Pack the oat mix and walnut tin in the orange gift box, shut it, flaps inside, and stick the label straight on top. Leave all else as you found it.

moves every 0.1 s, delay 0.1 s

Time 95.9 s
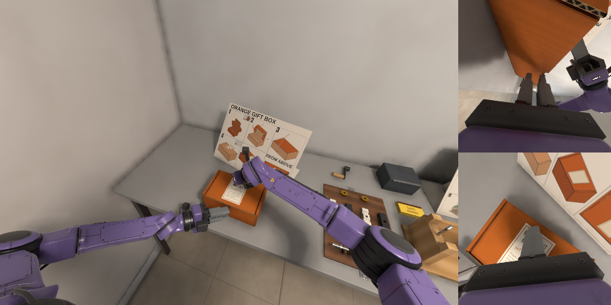C541 R510649375480582554594500535000e580603285 L500656341593518532511403524014e385605285

hold
L500500501
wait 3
L500501501
hold
hold
L500500501
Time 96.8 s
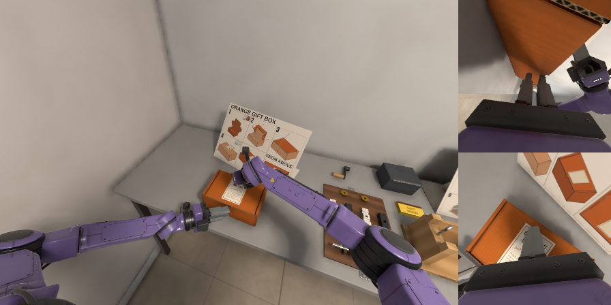C541 R511649375480582554594500535000e580603285 L500656341593518532511404524014e386606285

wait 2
R497503491
R493504483
R489504475
R487504472
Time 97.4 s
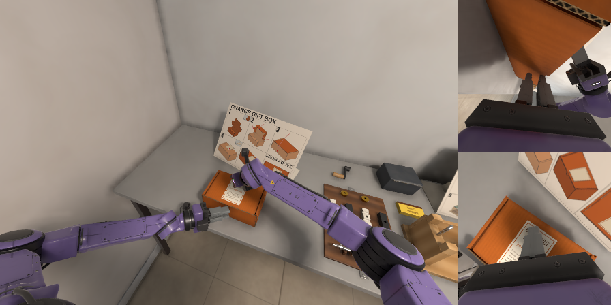C542 R509649372480582554594500535000e582603285 L500656341593518532511404524014e386606285

R487504472
R487504473
R488504474
R488504473e503506497
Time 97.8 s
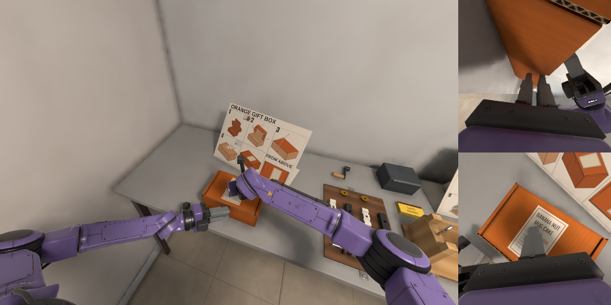C541 R505649362480581554594500535000e585604284 L500656341593518532511404524014e386606285

R488504473
R488504475
R491503481
R495503490498499500500
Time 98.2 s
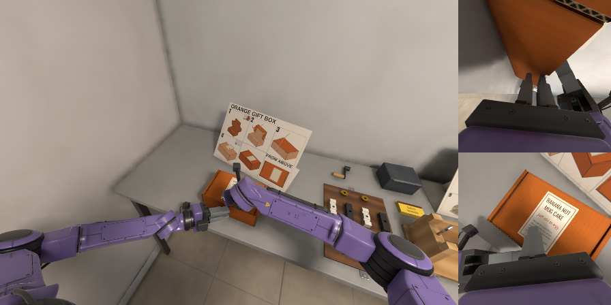C541 R501649354480581555594499535000e586605283 L500656341593518532511404524014e386605285

R498503496
hold
hold
R499496499
R499491499499501500513 L499500499
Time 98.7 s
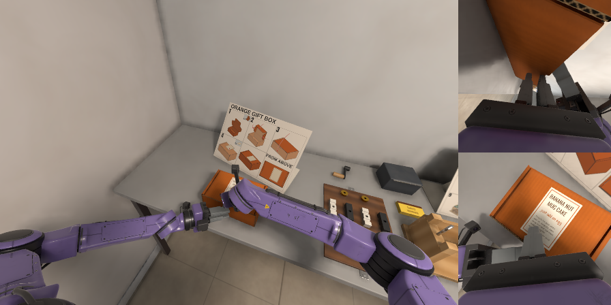C541 R501649353480582554593500536000e586605283 L500656341593518532511404524014e386606285

R500490501500507500500 L493497490
R502493502500515500521 L484493481500500500513
R503498502500520500500 L470487480
R503498501500522500513 L458483486500500499512
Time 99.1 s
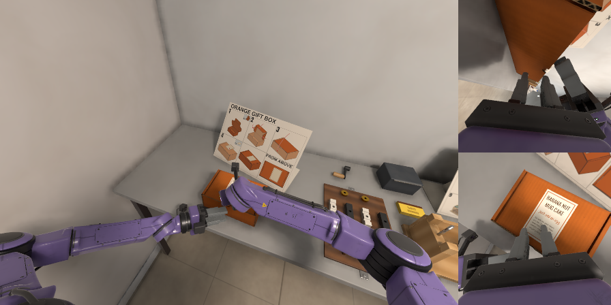C542 R501647353486582555597500525027e584603284 L496654337593519532511404524027e383604282

R502499502500522500500 L450479493
R503500502500522500513 L451479496
R503500502500522500500 L467485498500501500500
R503501501500520500500 L484493499
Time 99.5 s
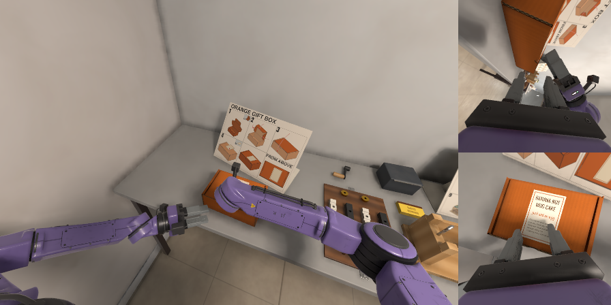C542 R502647353501582557600500498052e579601286 L480647334593518533510404524040e376590275

R502506501500514500500
R501512501
R501512500
R501505500
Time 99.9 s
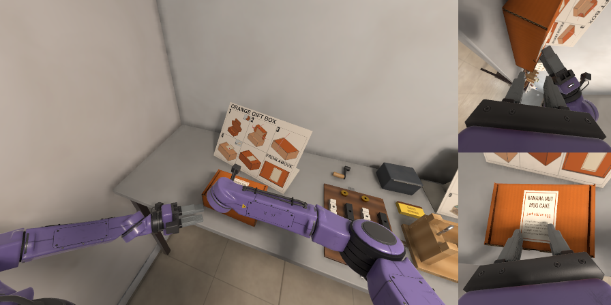C542 R503649354510582556598500482052e574601287 L478646334593518532511404524040e374587273

R501498499
R502493503
R510491521e499499501
R517493537
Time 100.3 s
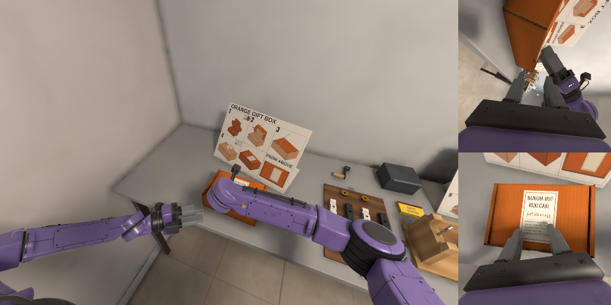C542 R503648354510582556598500483052e574600287 L478646334593518532511404524040e374587273

R516503534
R508510519
R502510504
R500503500
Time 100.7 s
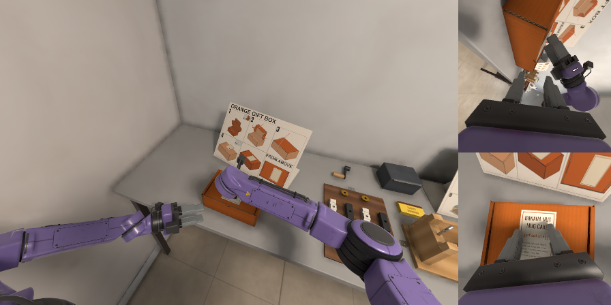C542 R507649365510582556598500483052e572601287 L478646334593518532511404524040e374587273

R500498499 L500500499
R501493503
R509491520
R517493537
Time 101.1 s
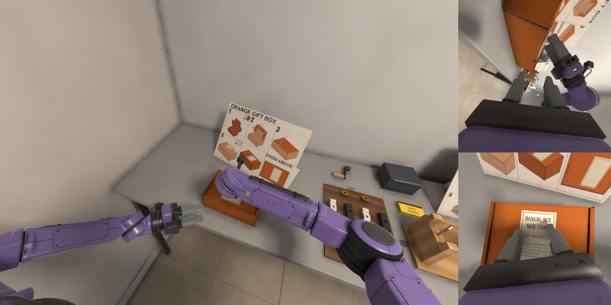C542 R508648365510582556598500483052e572601287 L478646334593518532511404524040e374587273

R516502534
R509510519
R501510504
hold
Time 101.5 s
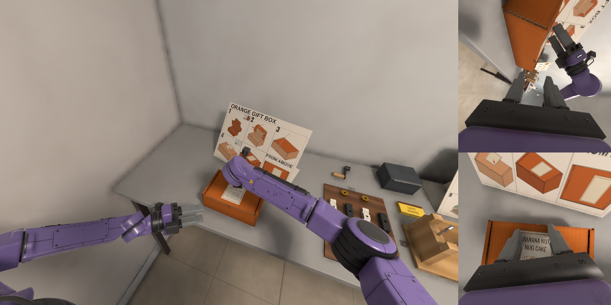C542 R512648375510582556598500483053e569600288 L478646334593518532511404524040e374587272

hold
hold
R501490499
R502477495
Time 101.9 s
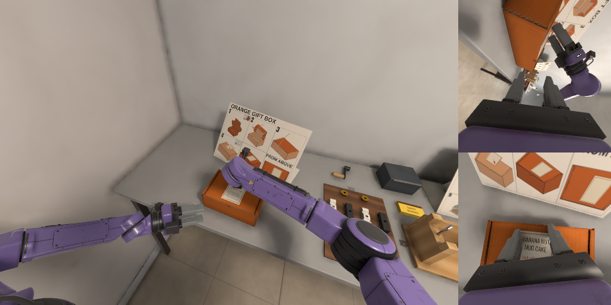C541 R512648375510582557599500483052e569600288 L478646334593518532511404524040e374587273

R504466485500497500500
R507465472500494500500e532489497
R510467462500491500500
R512468457500491500500
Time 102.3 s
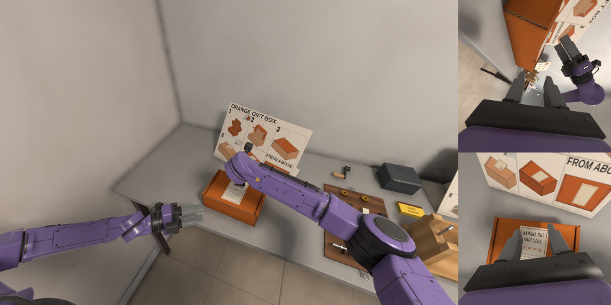C542 R514638369507582557599500487052e576596288 L478646334593518532511404524040e375587273

R513469455499490500500
R512468454499490500500
R512468454499490500500
R511470456499491500500
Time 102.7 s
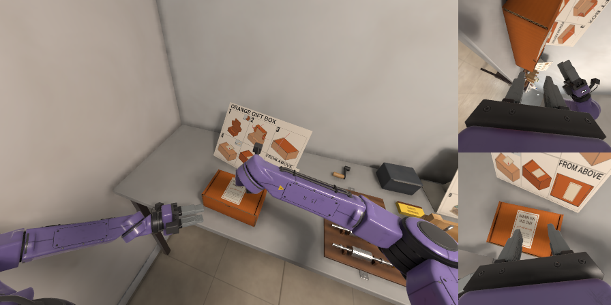C542 R518626353500581558600500499052e591592284 L478646334593518532511404524040e374587273

R508480469499493499500
R504490484
hold
hold
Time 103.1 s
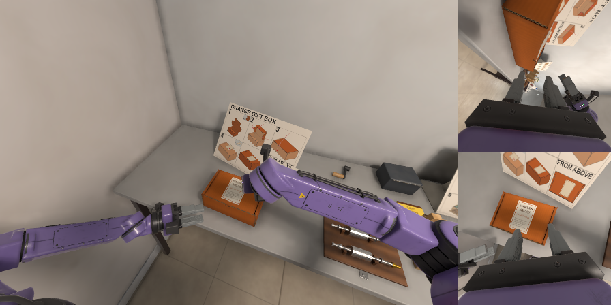C541 R520619343496582558600500507052e599588281 L477646334593518532511404524040e374587273

hold
R500500500
hold
hold
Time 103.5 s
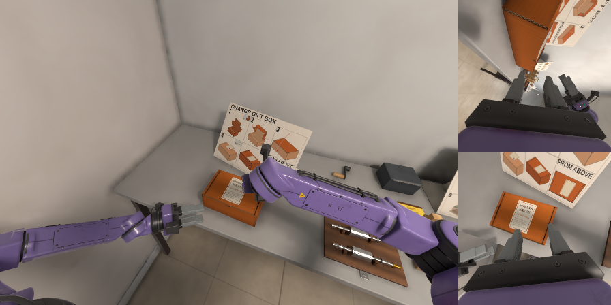C541 R521619343496582557600500507052e600588281 L478646334593518532511404524040e374587273

hold
hold
hold
hold
hold
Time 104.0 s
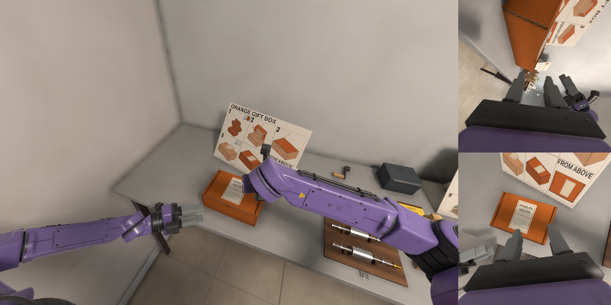C542 R521620343496582557600500507052e600588281 L478646334593518532511404524040e374587273

hold
hold
hold
hold
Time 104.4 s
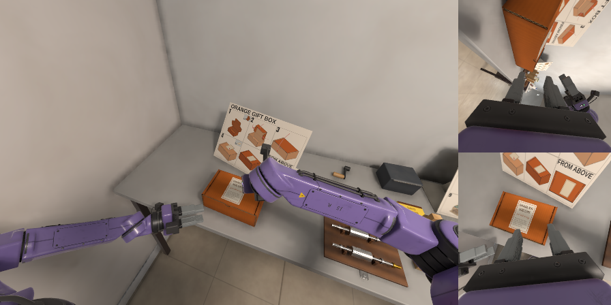C542 R521620343496582557600500507052e599588281 L478646334593518532511404524040e374587273

done
